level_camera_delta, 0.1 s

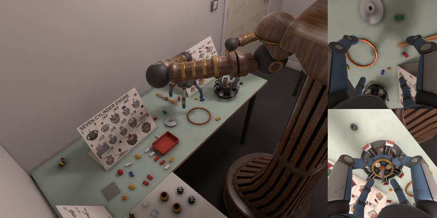R 348 1050 1323, -1 100 0, -75 -1 -66, 83, tips 0 -51 178, 52 0 179, 0 51 178, -52 0 179. L 55 1038 1183, 0 100 0, -98 0 19, 178, tips 0 98 179, 99 0 179, 0 -99 180, -99 0 180. Base. Camera 1965, -6 70 72, 100 9 0

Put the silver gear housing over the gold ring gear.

R501459500500501500501t500500500i500500500m500499500r500500500 L493501491500495500488t500495499i490500499m500510499r510500499 B500500500
